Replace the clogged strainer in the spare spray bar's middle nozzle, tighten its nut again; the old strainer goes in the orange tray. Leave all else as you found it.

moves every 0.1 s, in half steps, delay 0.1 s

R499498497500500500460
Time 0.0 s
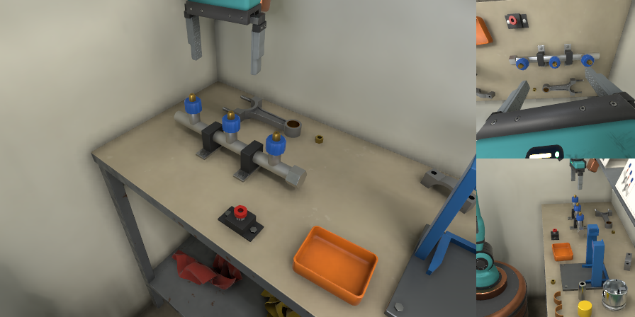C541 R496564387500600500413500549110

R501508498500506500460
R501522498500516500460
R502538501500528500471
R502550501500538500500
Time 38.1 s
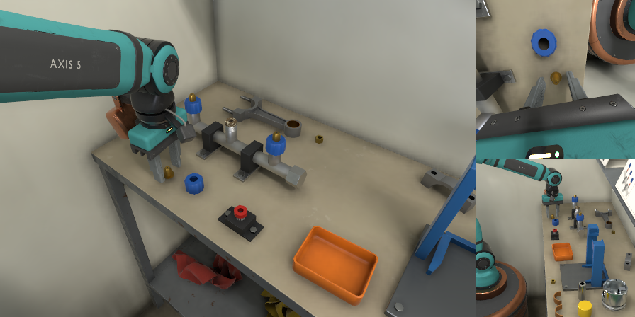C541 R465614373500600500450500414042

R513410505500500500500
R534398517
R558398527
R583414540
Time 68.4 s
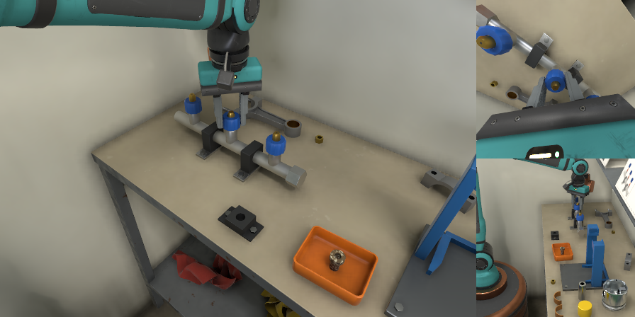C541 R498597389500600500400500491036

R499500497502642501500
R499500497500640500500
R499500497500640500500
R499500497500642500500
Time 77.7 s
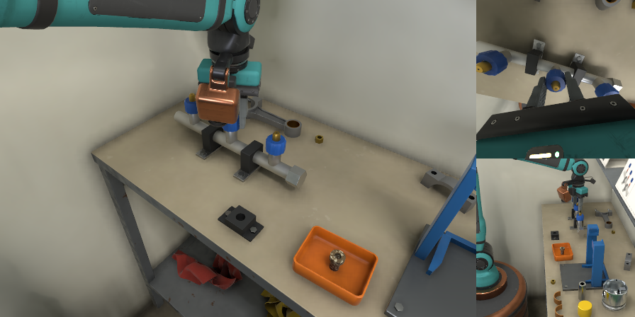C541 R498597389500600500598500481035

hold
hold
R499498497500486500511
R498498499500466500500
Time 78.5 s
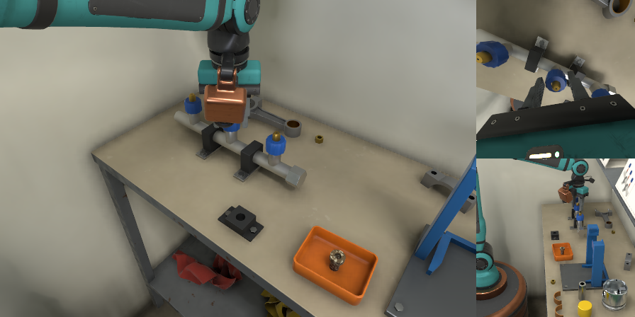C541 R498597389500600500600500506046

R499498497501362498500
R498498499501362498500
R498496499500362500500
R498498499500362500500
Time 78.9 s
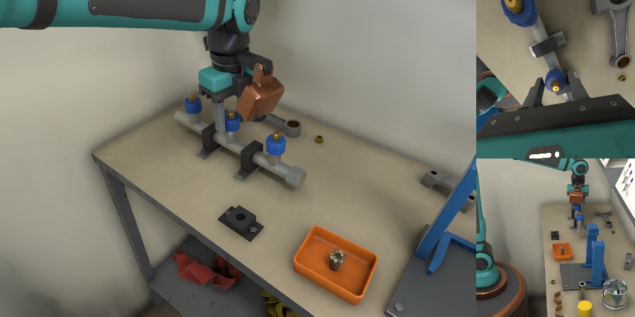C541 R498597388500600500568500573046

R499498497500362500500
R499498497500362500500
R499498497501362498500
R501496498500362500500
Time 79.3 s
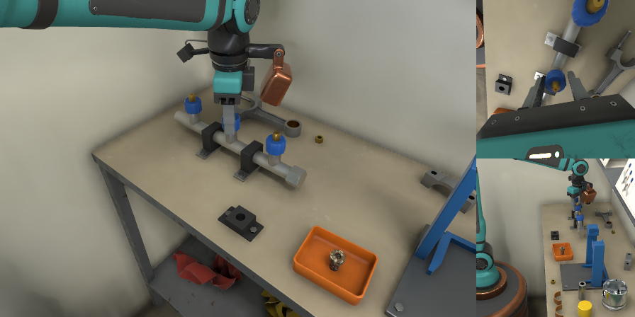C541 R498597389500600500498500600046

R501498498500362500500
R501498498500362500500
R498498499500362500500
R498498499502362501500
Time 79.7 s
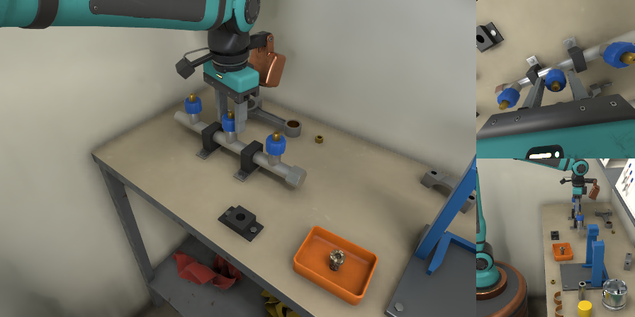C541 R498597389500600500429500570046

R498496499500362500500
R501498498500362500500
R499498497500362500500
R499498497500362500500
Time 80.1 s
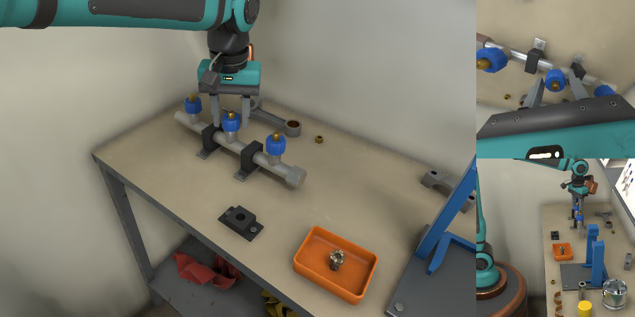C541 R498597389500600500400500501046

R499498497500364500500
R500498500500364500500
R500498500500362500500
R500498500500366500500
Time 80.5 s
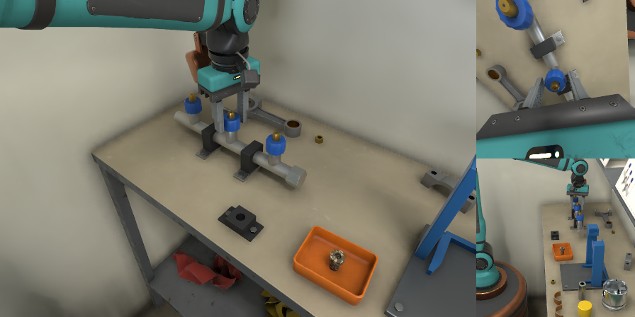C541 R498597388501600500427501432046

R499498497500382500500
R499498497500406500500
R499498497500440500500
hold
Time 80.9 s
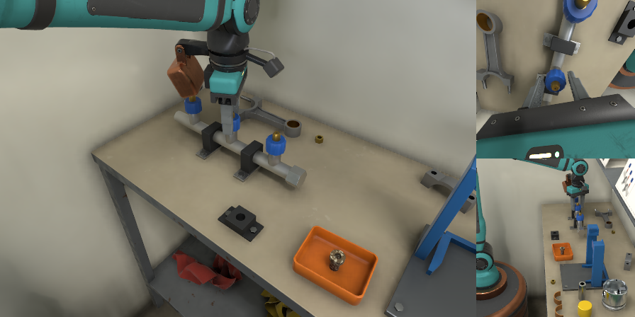C541 R498597388500600501487501401046

hold
hold
hold
R500498500500500500460
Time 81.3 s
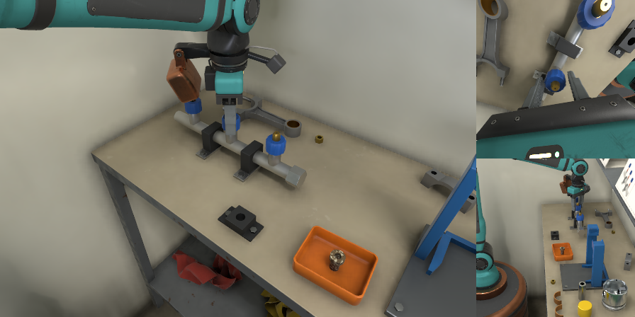C541 R498597388500600501500501400046

R500498500500500500460
R498498499500500500462
hold
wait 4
R499498497500516500500
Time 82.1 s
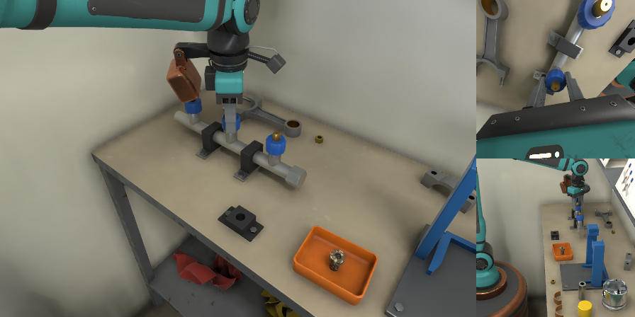C541 R498597389500600500500500400036

R499498497500534500500
R499498497500570500500
R499498497500600500500
R499498497500624500500
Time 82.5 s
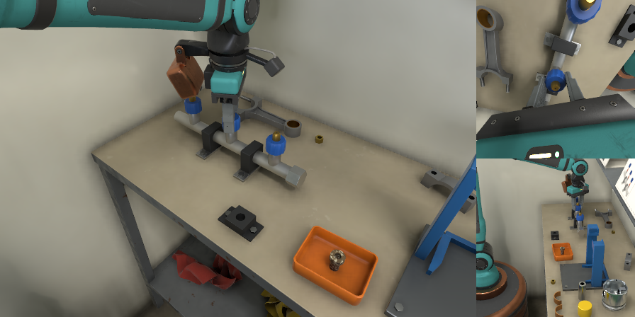C541 R498597389500600500478500402036

R499498497500634500500
R499498497500638500500
R499498497500640500500
R499498497502640501500
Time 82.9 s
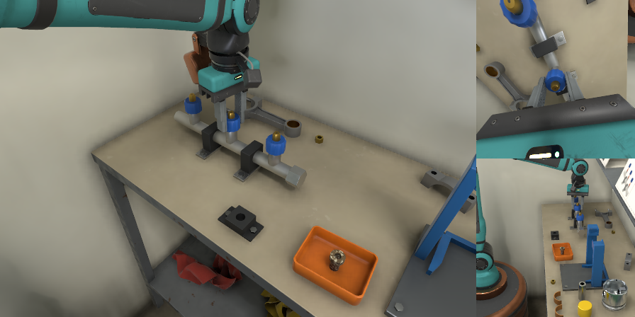C541 R498597389500600500418500442036

R499498497502640501500
R499498497502638501500
R499498497500638500500
R499498497500638500500
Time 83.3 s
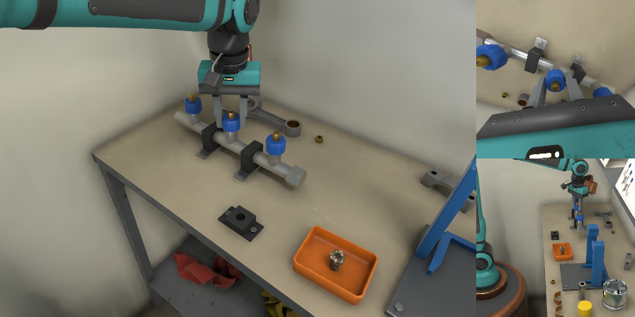C541 R498597389500600500401500516036

R499498497500638500500
R499498497500638500500
R499498497500638500500
R499498497502638501500
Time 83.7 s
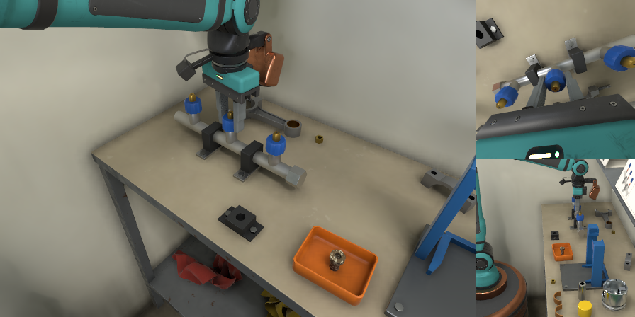C541 R498597389500600500440500580036

R499498497502638501500
R499498497502638501500
R499496497502638501500
R498496499500638500500
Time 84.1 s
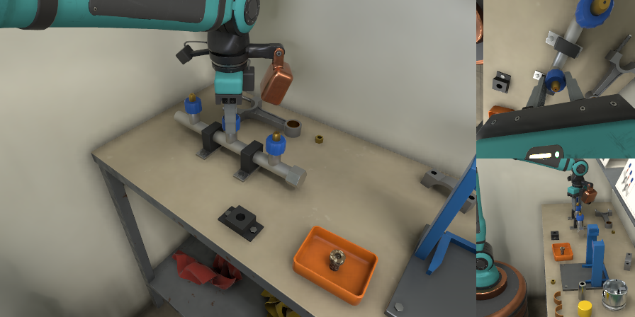C541 R498598389500600500522500598036

R498496499502638501500
R498496499502638501500
R499496497502638501500
R499496497502638501500
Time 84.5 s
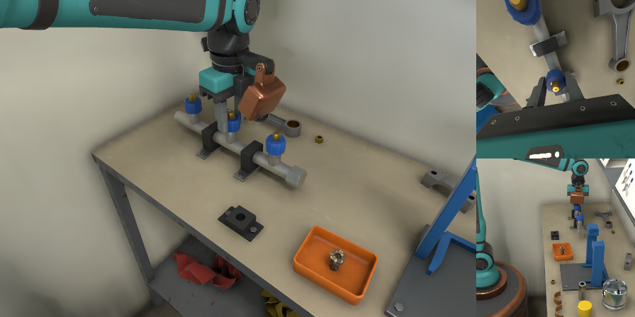C541 R498598389500600500578500563036

R499496497502636501500
R499496497500618500500
R498496499500594500500
R498496499500558500500
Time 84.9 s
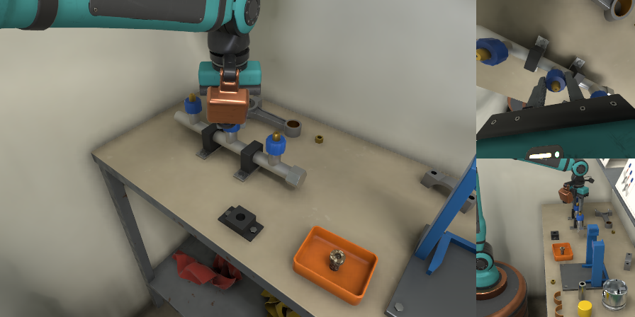C541 R498598389500600500600500496036

R498496499500530500500
hold
hold
hold
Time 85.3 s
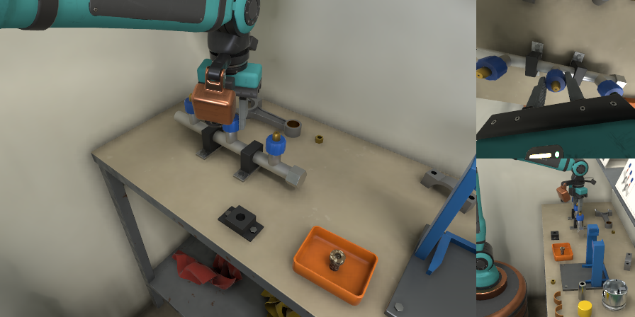C541 R498598389500600500597500477036

hold
R499496497500486500511
R499496497500466500500
R499496497500430500500
R500498500500400500500
R500500500500376500500
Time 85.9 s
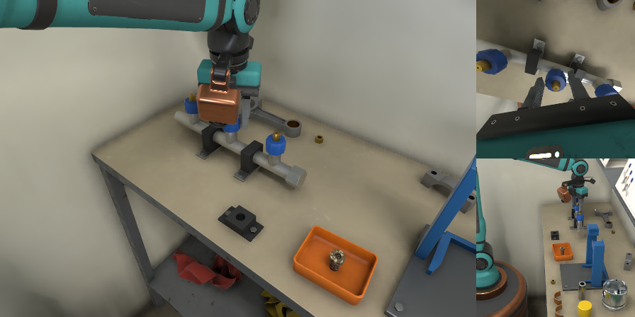C541 R498597388500600500600500492047

R500498500500366500500
R499498497501362498500
R499498497501362498500
R499498497501362498500
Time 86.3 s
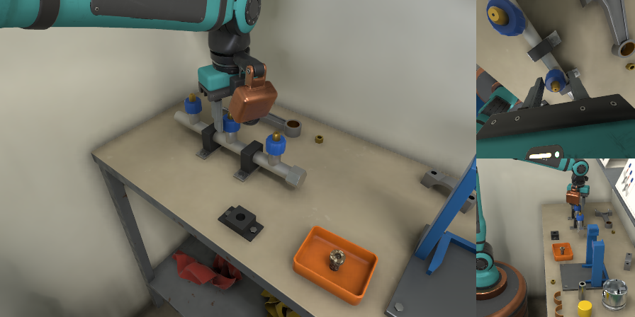C541 R498597389500600500581500559047

R498498499500362500500
R498498499500362500500
R499498497500362500500
R499498497500362500500
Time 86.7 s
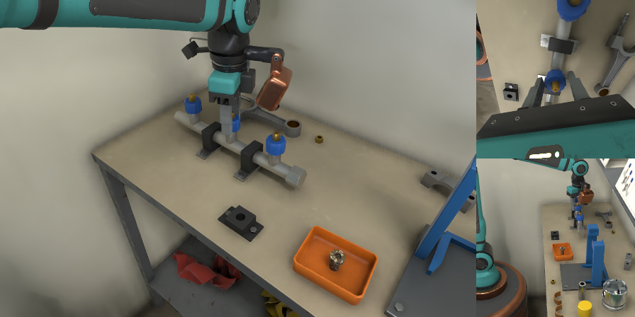C541 R498598389500600500517500599047

R499498497500362500500
R501498498500364500500
R501498498500364500500
R501496498502364501500
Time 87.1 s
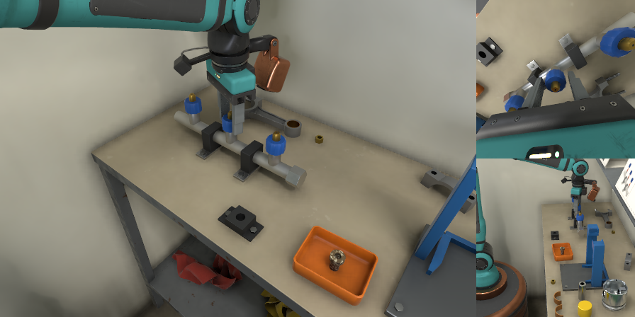C541 R498598389500600500444500583047

R498496499502362501500
R498498499502362501500
R498498499500362500500
R499498497500362500500
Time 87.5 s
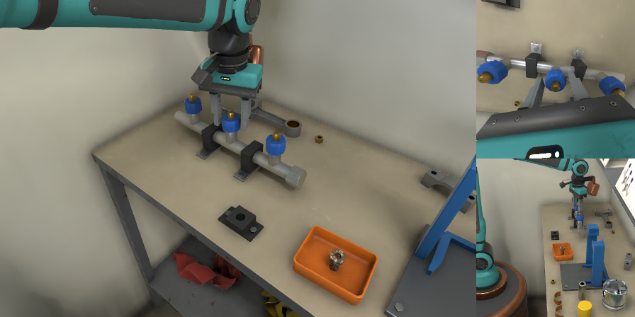C541 R498597389500600500402500521047

R499498497500362500500
R499498497500362500500
R501498498500362500500
R500498500500362500500
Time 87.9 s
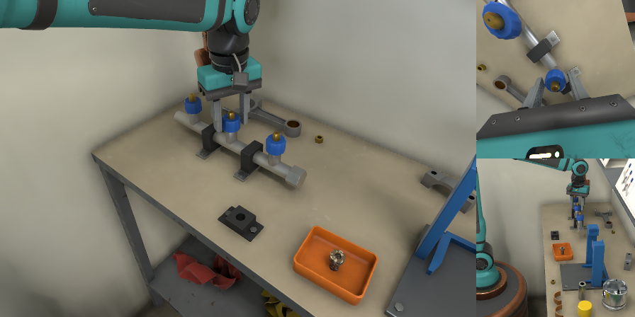C541 R498598388500600500415500447047

R500498500500366500500
R498498499500384500500
R499498497500406500500
R499498497500442500500
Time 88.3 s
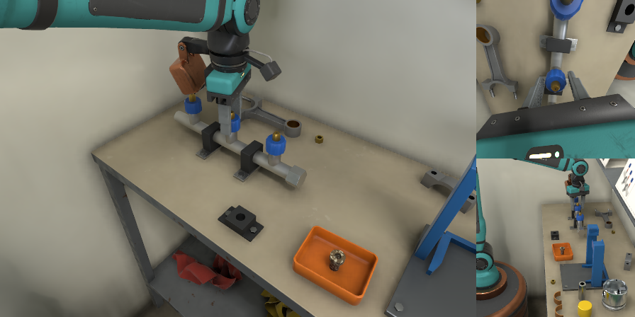C541 R498598389500600500480500402047

R501498498500470500500
hold
hold
hold
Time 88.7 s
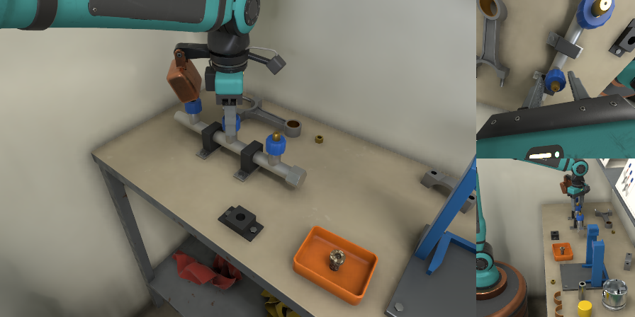C541 R498598388500600500499500400047

hold
R498496499500500500460
R498498499500500500460
R498498499500500500463
hold
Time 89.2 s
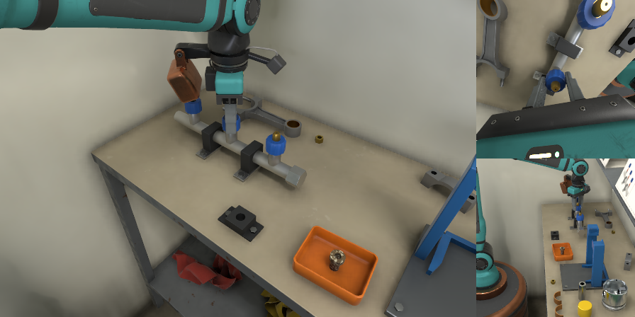C541 R498598389500600500499500400036

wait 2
R499498497500514500500
R499498497500534500500
R499498497500572500500
R498498499500604500500
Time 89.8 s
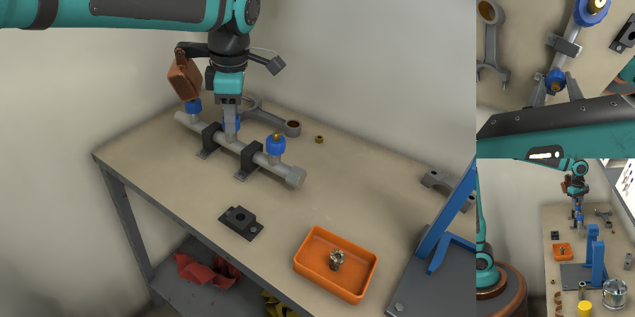C541 R498598389500600500489500401036

R498498499500628500500
R498498499500638500500
R498498499500642500500
R498498499500642500500
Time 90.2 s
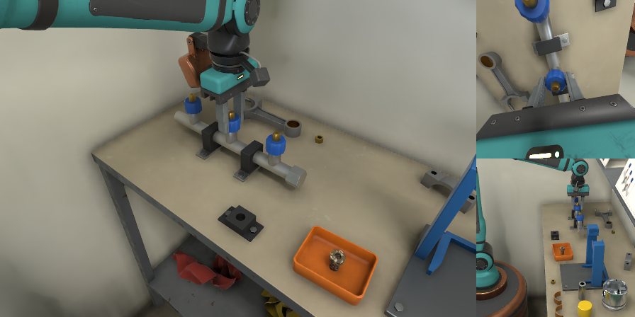C541 R498598388500600500422500437036

R498498499500642500500
R498498499500642500500
R498498499500642500500
R498498499500642500500
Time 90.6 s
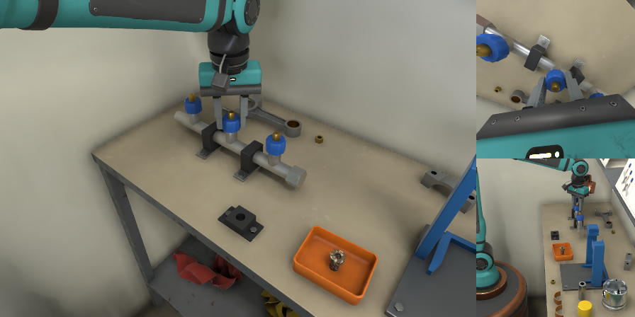C541 R498598388500600500401500511036

R498498499500642500500
R498498499500642500500
R500498500500642500500
R500498500500642500500
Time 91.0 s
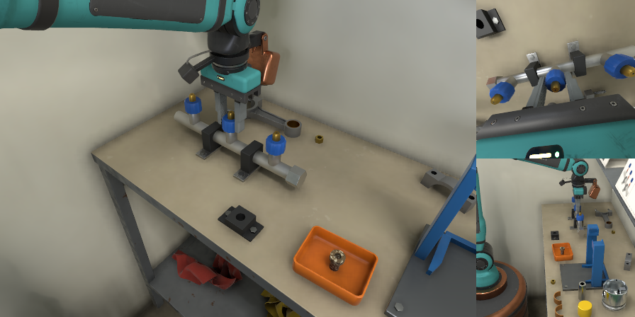C541 R498598389500600500438500579036

R500498500500644500500
R500498500500644500500
R501498498500644500500
R501498498501638498500
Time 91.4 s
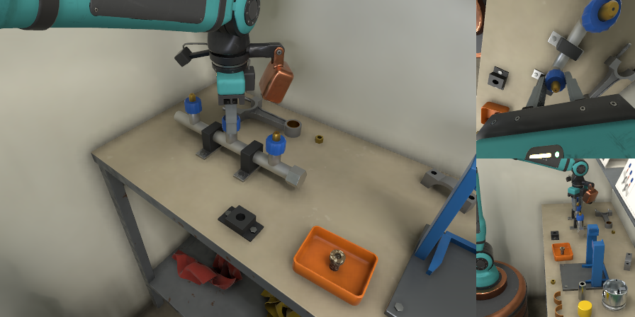C541 R498598389500600500503500600036

R501498498501620498500
R499496497500596500500
R499496497501568498500
R499496497501548498500
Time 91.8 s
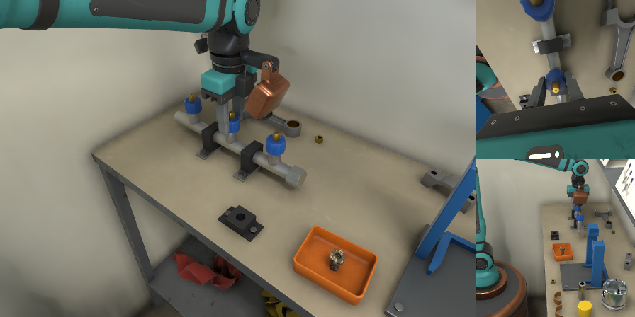C541 R498598389500600500563500577036

R499496497501536498500
R501496498500530500500
R501496498500528500500
R501496498501528498500
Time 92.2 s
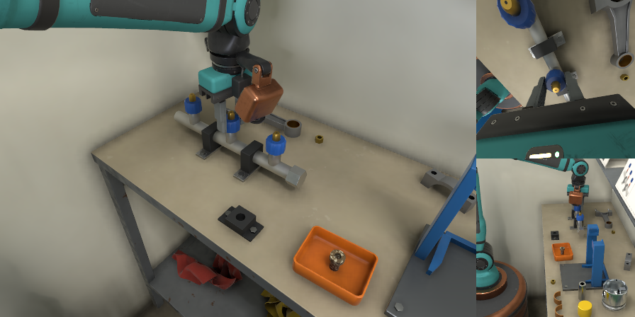C541 R498598389500600500578500562036

R499496497501530498500
R499496497501530498500
R499496497501530498500
R499496497500528500500
